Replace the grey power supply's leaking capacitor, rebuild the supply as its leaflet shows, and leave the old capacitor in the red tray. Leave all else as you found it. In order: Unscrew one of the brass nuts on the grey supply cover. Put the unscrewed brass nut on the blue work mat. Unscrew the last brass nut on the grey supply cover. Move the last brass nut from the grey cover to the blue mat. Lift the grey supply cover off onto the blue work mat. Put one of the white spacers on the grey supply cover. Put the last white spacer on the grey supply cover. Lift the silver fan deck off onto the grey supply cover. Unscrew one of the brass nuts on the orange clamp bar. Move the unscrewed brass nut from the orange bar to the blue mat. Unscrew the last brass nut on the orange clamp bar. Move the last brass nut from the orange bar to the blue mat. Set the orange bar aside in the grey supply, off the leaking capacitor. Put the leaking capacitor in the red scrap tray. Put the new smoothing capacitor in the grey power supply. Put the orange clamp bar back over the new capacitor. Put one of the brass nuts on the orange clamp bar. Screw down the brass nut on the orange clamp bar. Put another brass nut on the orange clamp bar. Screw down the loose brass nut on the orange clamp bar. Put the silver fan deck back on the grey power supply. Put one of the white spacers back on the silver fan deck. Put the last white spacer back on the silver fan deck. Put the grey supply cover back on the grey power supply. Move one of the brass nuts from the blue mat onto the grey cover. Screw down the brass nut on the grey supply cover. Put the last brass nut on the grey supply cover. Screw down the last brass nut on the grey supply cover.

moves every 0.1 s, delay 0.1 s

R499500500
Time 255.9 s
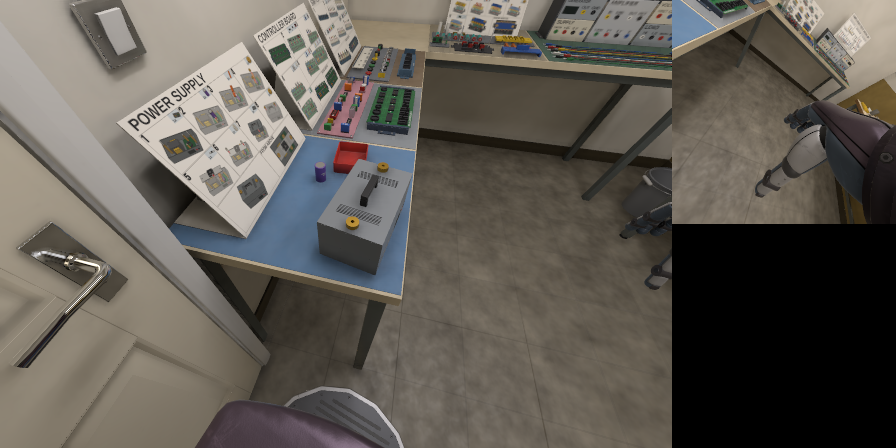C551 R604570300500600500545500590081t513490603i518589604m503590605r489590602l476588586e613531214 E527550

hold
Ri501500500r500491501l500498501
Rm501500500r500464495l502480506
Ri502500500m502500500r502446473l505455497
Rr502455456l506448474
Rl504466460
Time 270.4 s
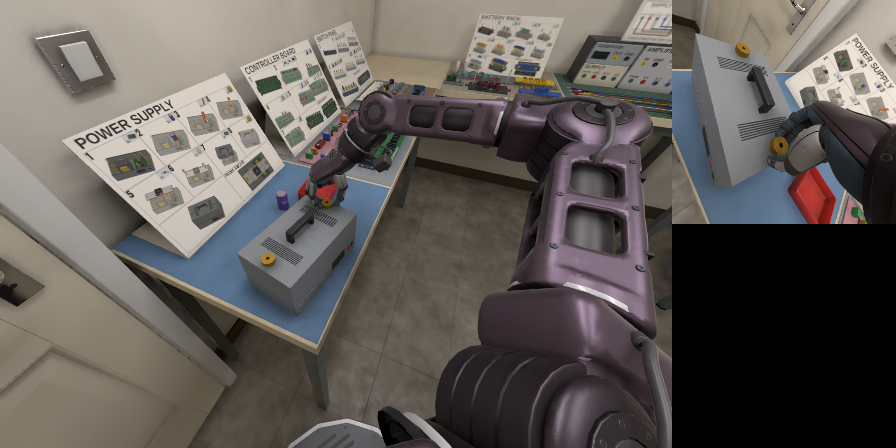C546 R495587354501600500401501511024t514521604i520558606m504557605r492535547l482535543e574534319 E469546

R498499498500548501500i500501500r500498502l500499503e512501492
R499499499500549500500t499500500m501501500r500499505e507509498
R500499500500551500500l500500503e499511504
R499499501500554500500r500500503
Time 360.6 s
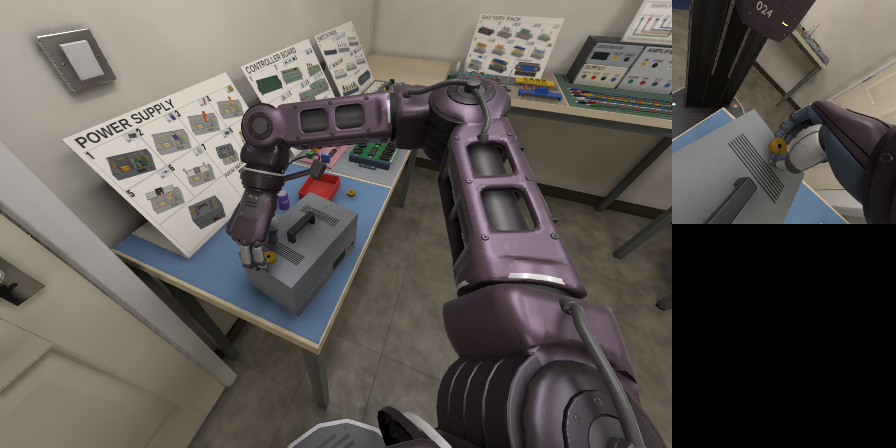C546 R471586317500600500453500412023t512521605i520557605m505556605r492535547l482535543e544533330 E469546

R500499499500560500500i500501500e539480485
R499499499500556501500t501499500r500500501l500500501
R498499498500551501500
R498499498500546500500t501500500r500499503l501498503e503456480
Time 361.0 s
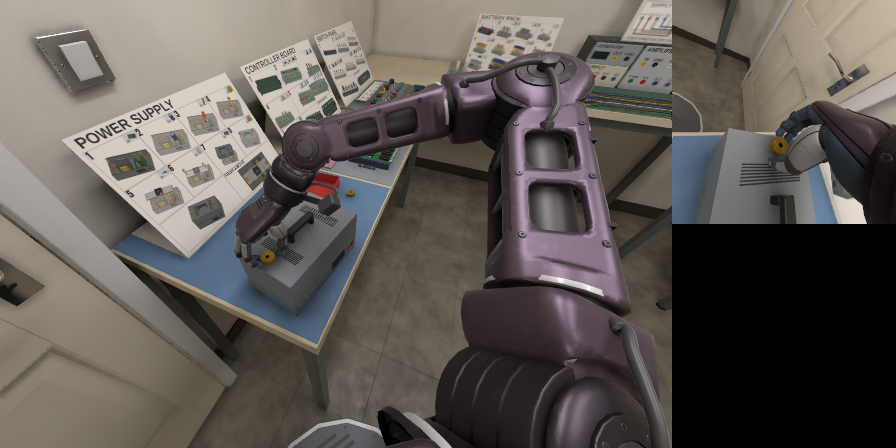C546 R471586317501600500405501470026t512520605i520558605m505558605r492535548l482535544e555523324 E469546

R499499498500539500500r500499506l500499503e493456481
R500499498500535500500l501497503e494472487
R500500498499535500500t500501500r500500503l500498503e499498499
R499500499500542500500r500500502l501499503e498518511
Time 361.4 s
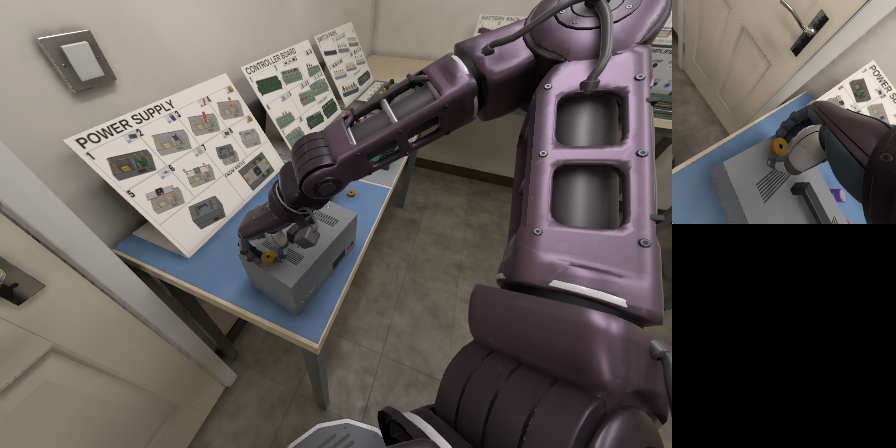C546 R471586317501600500402501520026t512520605i520558605m505558605r492534553l482532547e554513320 E469546

R499499501500551500500e486518515
R498498501501557501500r500500502
R497499500501560501500e448481501
R497500498501560500500e434461485
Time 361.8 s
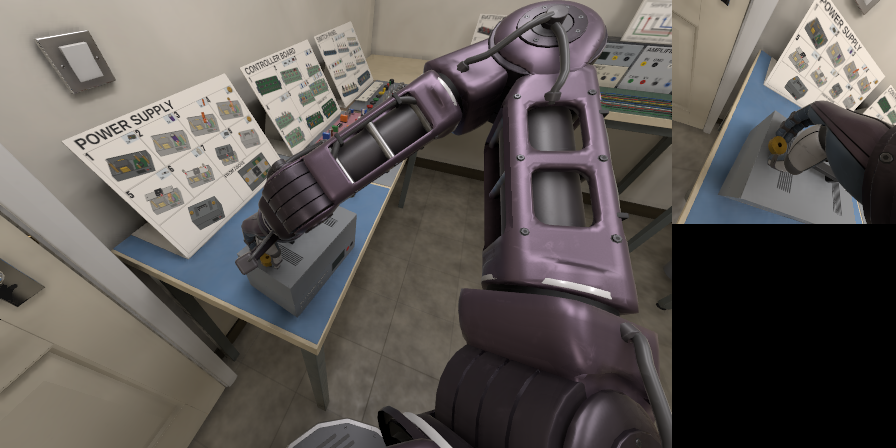C546 R471586317501600499433501574025t513520605i520558605m505558605r492534555l482533549e547517323 E469546

R498500499500561500500e426449466
R500499499500562499500e428452456
R501499500501560499500e438468459
R500499499501543499500
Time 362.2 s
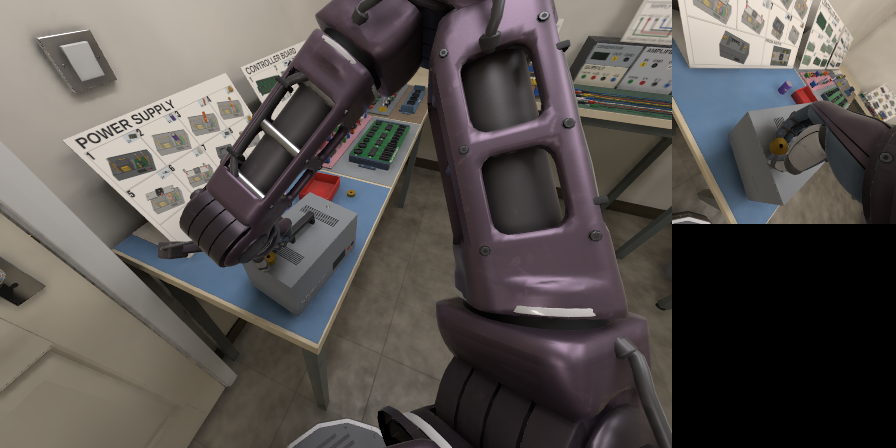C546 R471586317500600500518500598025t513521605i520558605m505558605r492534555l482533550e516498309 E469546

R499499500501521500500
R500500500
hold
hold
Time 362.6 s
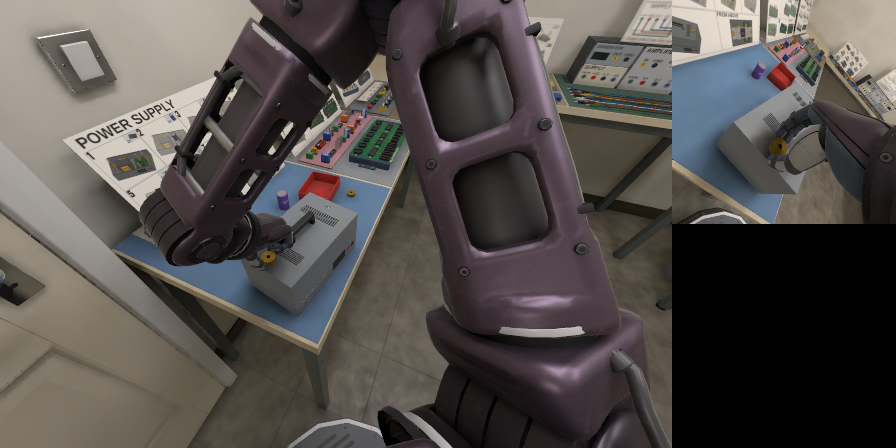C546 R471586317500600500536500593025t513521605i520558605m505558605r492534555l482533550e511497307 E469546

Rt500506500i500495500m500495500
R499499499500499500500
R499499499500498500500t500506500i500495500
Rt500503499i500498500m500499500
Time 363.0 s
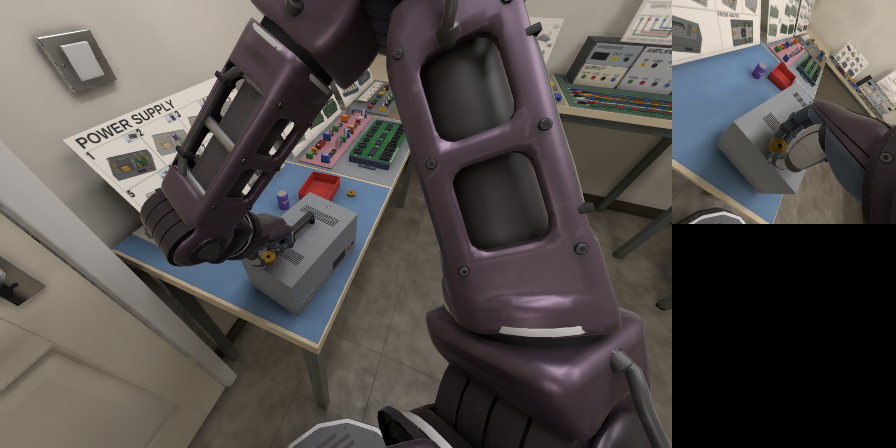C546 R471585317500600500535500594019t513523605i520555606m505555606r492534555l482533550e511497307 E469546

R500500499500498500500t501509498i499496499m500497499r500500499
R500500499500497500500t501516495i499493498m500494497r500500498l500500498
R499500499500487500500t502520493i499491497m500491496r500500497
R499500499500475500500e517497503
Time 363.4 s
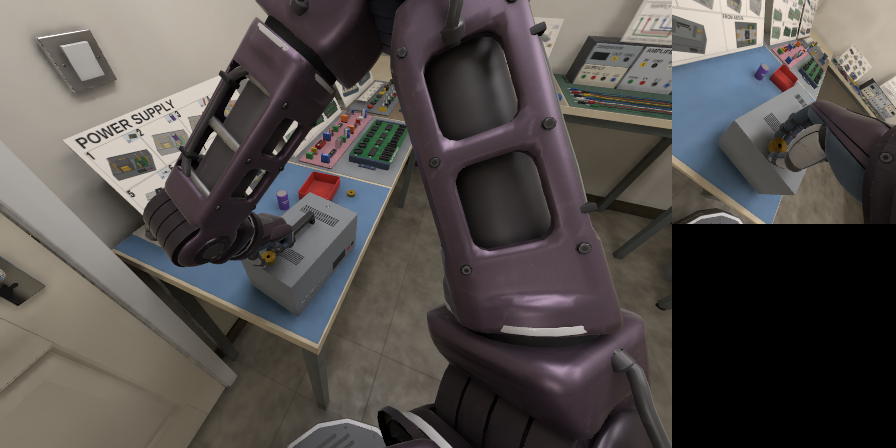C546 R471586317500600500528500596017t513525605i520554606m505554605r492534554l482533548e513497307 E469546

R500499500500460500500t501520493i499490497m500491497r500500498l501500498
R500499499500450500500r500500498e549513523
R499499499500444500500r500500498l501501498e567536538
R499500499500443500500e574552540
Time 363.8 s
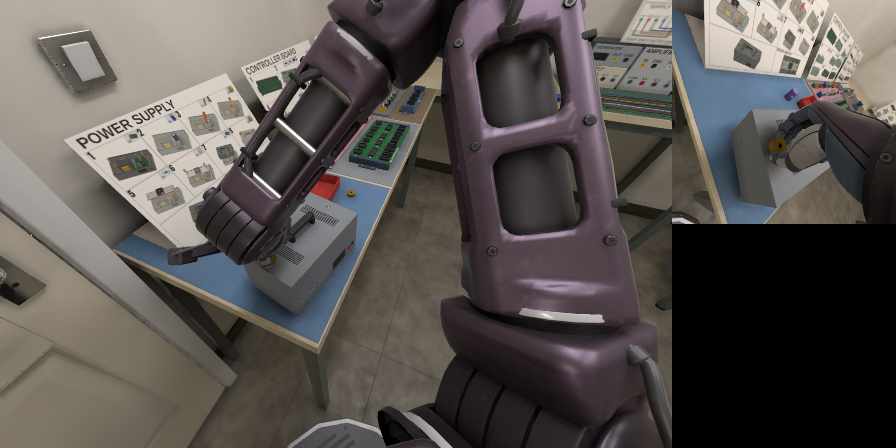C546 R471586317501600500466501594016t512526605i521554605m506555605r492533551l483533546e530502316 E469546

R499500499500444501500m499490496r500500498l500500498e571555528
R499499499500445500500
R499500499500448500500
R500500499500452500500t503519493r500501498l500501499
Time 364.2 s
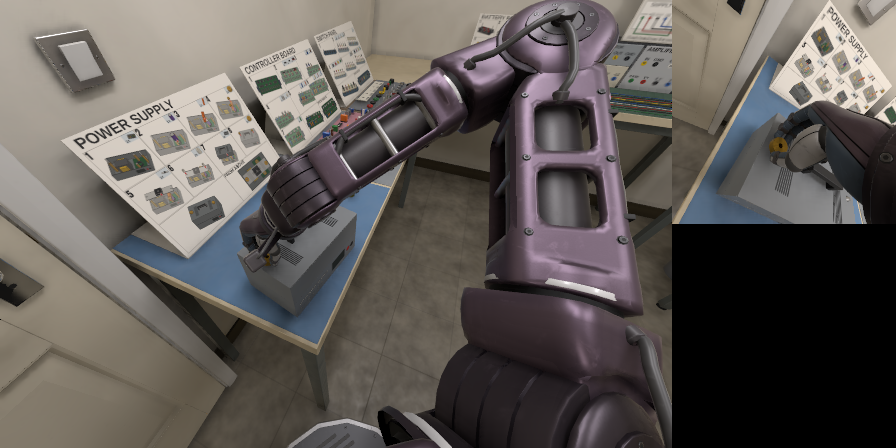C546 R471585317501600499415501553016t512525605i521554605m505554605r492533550l483533544e549516322 E469546

R500500499500455500500
R499499500501458501500e508509501
R499499500501459501500
R499499500501456501500
